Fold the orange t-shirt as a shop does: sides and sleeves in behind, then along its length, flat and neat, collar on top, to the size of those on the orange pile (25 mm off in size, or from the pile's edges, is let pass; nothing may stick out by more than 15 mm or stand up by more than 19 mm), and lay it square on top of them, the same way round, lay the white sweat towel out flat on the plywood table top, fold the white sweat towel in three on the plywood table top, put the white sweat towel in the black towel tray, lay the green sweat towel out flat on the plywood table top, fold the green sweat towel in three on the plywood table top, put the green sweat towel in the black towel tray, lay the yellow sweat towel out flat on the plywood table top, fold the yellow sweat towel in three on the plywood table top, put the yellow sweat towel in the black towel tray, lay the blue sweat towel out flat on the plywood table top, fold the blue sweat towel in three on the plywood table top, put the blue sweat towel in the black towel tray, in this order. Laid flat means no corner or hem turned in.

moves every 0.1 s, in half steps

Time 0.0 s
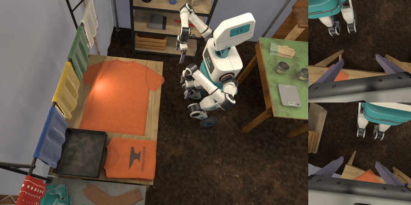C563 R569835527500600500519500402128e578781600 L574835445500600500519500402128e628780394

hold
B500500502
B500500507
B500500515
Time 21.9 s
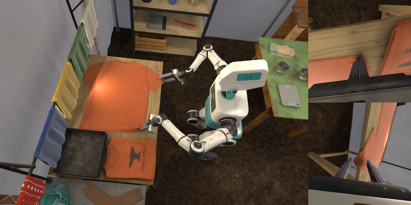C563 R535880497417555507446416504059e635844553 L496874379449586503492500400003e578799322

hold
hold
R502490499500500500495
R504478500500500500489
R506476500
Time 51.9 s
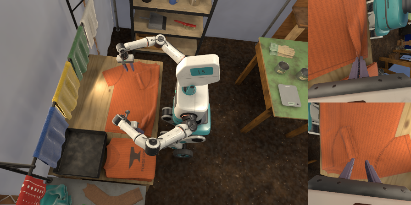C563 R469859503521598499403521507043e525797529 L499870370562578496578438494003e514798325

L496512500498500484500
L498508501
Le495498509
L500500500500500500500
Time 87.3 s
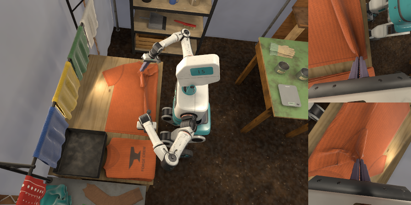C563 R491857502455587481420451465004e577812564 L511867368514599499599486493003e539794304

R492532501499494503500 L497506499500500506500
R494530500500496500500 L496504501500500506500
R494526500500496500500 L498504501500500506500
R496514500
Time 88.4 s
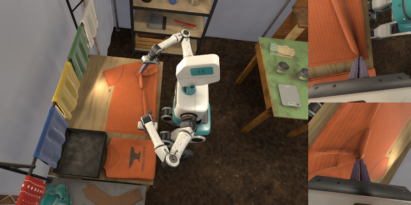C563 R490864502455587479422450462004e578814564 L511869368509600499599491493003e540795303

R506476498504504494500 L502494499
R510470498503506492500 L504492499499500498500
R512468497503506492500 L504492499500500496500
R514466498503506492500 L504494500
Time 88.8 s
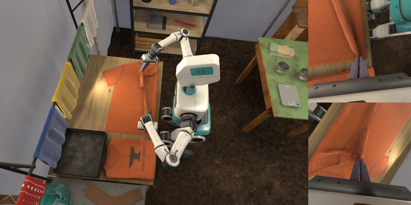C563 R492857502459590483418456465004e575811563 L512867368511599499599489493003e540794303

R516466498504508490500 L504494500500500496500
R520466496504508490500e484470492 L506492500
R522466495504508490500e488468492 L506492498499500496500e501490504
R525464497504510490500 L506494500499500496500
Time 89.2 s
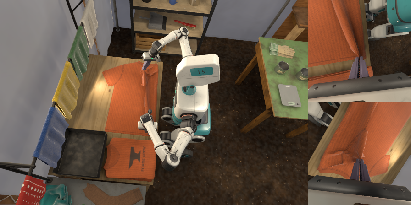C563 R496850501465593488412463469004e571805562 L513866368514599499599486493003e540793303

R529464497504510488500 L504494500500502496500
R535464495504510488500 L506494500
R538462493504512488500 L508494499499500498500
R541464494503512486500 L508496499499500496500
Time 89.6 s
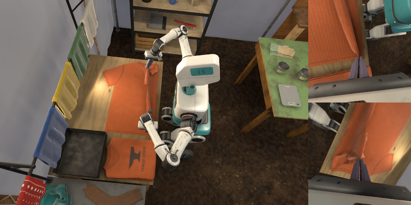C563 R504841500473596493407472476004e569800560 L514864368516599499599484493003e540793304

R545466495503512486500 L506496500
R552470494504514483500 L506496500
R557472492505514481500 L508496499
R562474492504514479500e500470489 L508498499
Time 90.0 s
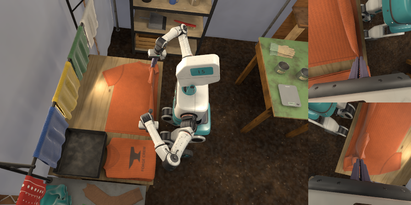C563 R516835498485599498402485485004e567794557 L516864368517599498598483493003e541793303

R566476493502512478500 L508498499499500498500
R558484494502512478500 L508498499
R541498494501510482500 L506500500
R522524495 L504502500
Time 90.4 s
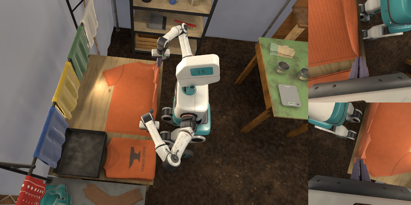C563 R527833497498600500400498493004e567790556 L517863368517598498598482493003e541793303

R504544499500498500500 L503504501
R475542503499494509500 L496504500
R450528505498490516500 L491504499
R436520507497488519500e499512503 L487502501
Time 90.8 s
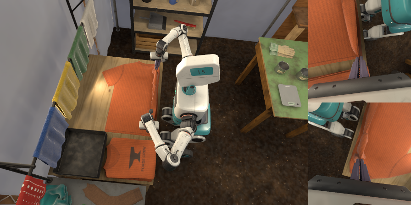C563 R520841498491600499401491487004e567794558 L516864368517598498598482493003e541793303

R430520509497488519500e501510504 L487502501
R438526508498488516500e498516505 L489504500501500502500
R450530505497488514500e501522508 L492504501
R458534504497486514500 L494504500501500502500
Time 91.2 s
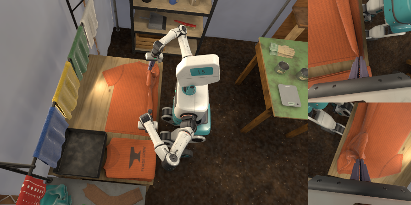C563 R507847499480598495405479479004e567798559 L514865368517599499598483493003e540793304

R461538505497486514500 L494506500501500504500
R465538503498488512500 L494506500500500504500
R471538503497488510500 L494506500
R474538504497488510500 L494506500500500504500
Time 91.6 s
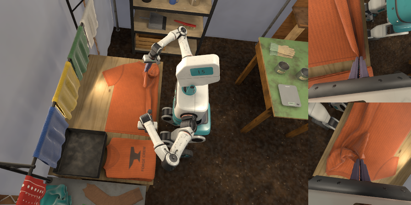C563 R500855500473596491409472470004e568803560 L513866368514599499599486493003e540793304

R474538504497488508500 L496508500500500506500
R479536502499486507500 L496508500500500506500
R486534502498488505500 L496508501502500506500
R494532502499490498500 L498508501502500506500
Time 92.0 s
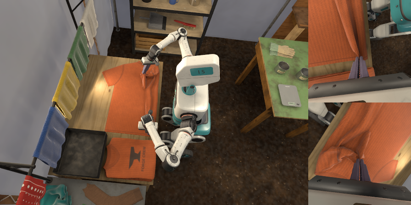C563 R496863501470595487413468462004e570807562 L512868368509600500599491493003e541794303

R500530504503492492500 L500508500500500506500
R503528503506494489500 L497510499
R508524503506496489500 L498510501500500504500
R507514501
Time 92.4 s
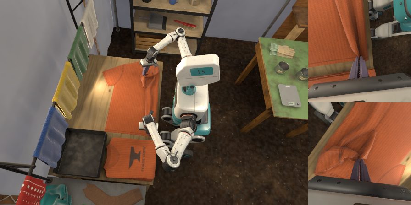C563 R497869501478597490413476457004e566807561 L511870368505600499600495493003e541796302

hold
hold
hold
R500484500501502497500 L502496499501502497500
R500468500502506495500e491478495 L502494499500502496500
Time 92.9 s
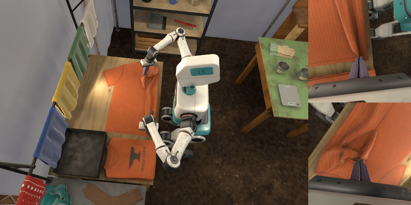C563 R497868501479597490412476458004e565807560 L512870368506600500600494493003e541796302

R497460499502506495500e488474492 L502492499500500494500
R500458500502506495500e490474491 L502492499500500494500
R500454500502508495500 L504490499500500494500
R500452500502510495500 L504490499500500494500
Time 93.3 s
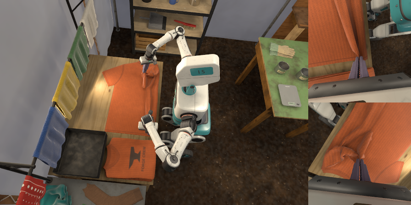C563 R497858501482598493409480462004e563801558 L512868368510599500599490493003e541795302

R500452500501510493500 L504492500500500494500
R504452499503510490500 L504492500500500494500
R516450498504512488500 L506492500e500488506
R529446497503514486500 L506492500499502496500e501488504
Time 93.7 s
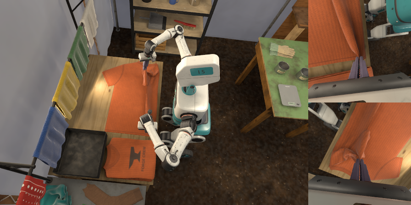C563 R499848501488599496405488470004e560795555 L513866368514599499599486493003e540793303

R543446495505516485500 L508490499
R556450495504516483500 L508492499499500496500
R564456493504516483500 L508494499
R569466494504514483500e511478496 L508494499500500496500
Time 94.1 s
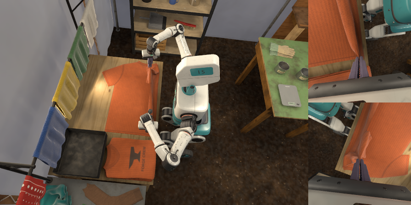C563 R510837500499600499402499481004e560790553 L515864368516599498598484493003e540793304

R566478493503514486500e517484500 L510496498
R566488493503516490500e522496506 L510498498
R568494496501516493500e528504510 L511498500499500496500
R568496496500514494500 L511498500
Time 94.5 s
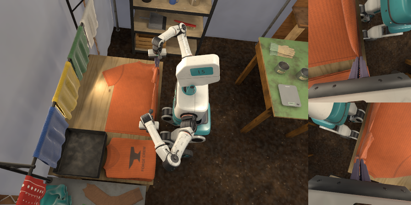C563 R525833499506600501400507493004e565789554 L517864368519598499598481493003e541793303

R567498495500514494500 L513498499500500496500
R564498493500514494500 L513498499
R559500496500512494500 L511500500
R552506496499508492500 L511500500499500498500
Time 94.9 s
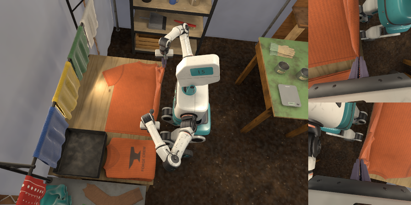C563 R539833498510599500401510503004e571791557 L520863368520598499598480493003e542793303

R546516497500506489500 L510500498
R540524499500504489500 L508502499
R538530498499502492500e517516510 L508502499
R534534499499502492500 L506500500
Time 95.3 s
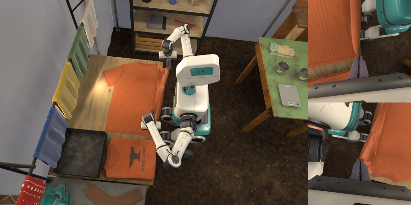C563 R548838497517599499402517506004e574795559 L522864368521598499597479493003e542794302

R530534499499502492500 L506500500
R523530499500502494500 L506502500
R513518499
R504506500
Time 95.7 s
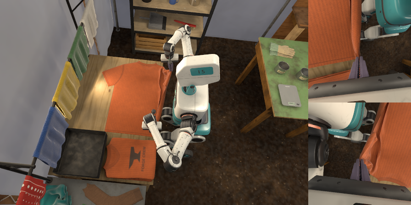C563 R553844497521598499402521507004e575798560 L523864367521598498597479493003e543794302

R500500500499500498500
hold
hold
hold
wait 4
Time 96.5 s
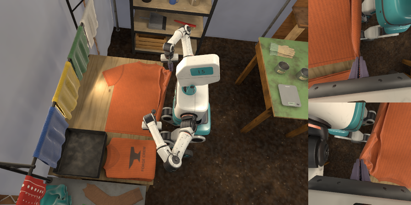C563 R553844497521598499403521507004e575798560 L523864367521598498597479493003e543794302

R489492500 L498500501
R478482500 L496500500501500502500
R470478501 L494500500
R468478500 L494498500
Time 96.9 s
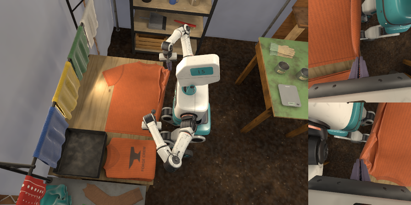C563 R549841497522598499403522507004e573796559 L522864367520598499598480493003e543794302

R461482501 L494498500499500503500
R457484500 L494500500
R452488500499498503500e484478487 L492500501
R447490502500498504500 L490500502501500502500
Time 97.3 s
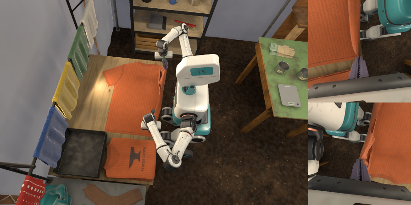C563 R540837497521598498402521506004e568792557 L520864368519598498598481493003e542794302

R445492503500496506500 L490502502
R441496502500494506500 L487502501501500502500
R439502503501492502500 L487502501501500502500
R441506504501490497500 L487502501500500504500
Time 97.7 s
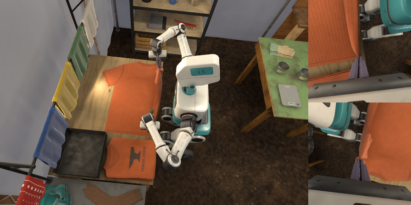C563 R527836498519598499402519502004e562789553 L518864368517599499598483493003e542794302

R443512504501488497500 L487502501500500504500
R443518504499488498500 L489504500500500504500
R446522505500488496500e464494480 L489504500500500504500
R448524506500486494500 L489504500500500506500
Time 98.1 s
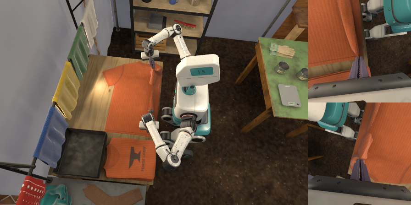C563 R515840499522597501403522493004e553788549 L515865368514599499599486493003e541793303

R452528504502486495500 L489506500502500506500
R457534505502486495500 L492506501502500506500
R465534503501486493500 L494506500500500506500
R474534504501488493500 L494506500500500506500
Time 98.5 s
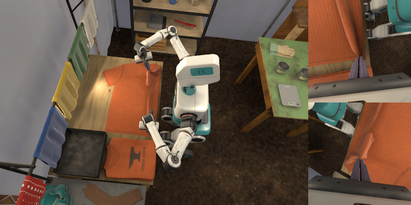C563 R506847499527596505405528483004e544789544 L513866368509600500599491493003e542794302

R482536503501490493500 L494506500500500506500
R486536502501490493500 L496506500500500504500
R490534502502490495500 L496506501500502504500
R492530501500492496500 L496506501500500504500
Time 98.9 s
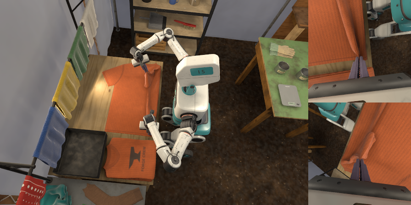C563 R502854500532594508409533476004e539792542 L512867368505600499600495492003e542795302

R496518501 L500502500501500504500
R498506501500498500500e499496496 L500500500
hold
hold
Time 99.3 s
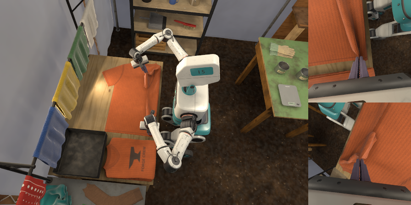C563 R502857500533594509410534474004e538792541 L512867368503600500600497492003e543796301

hold
hold
hold
R500500500498498505500
R497500499496498512500 L499502498
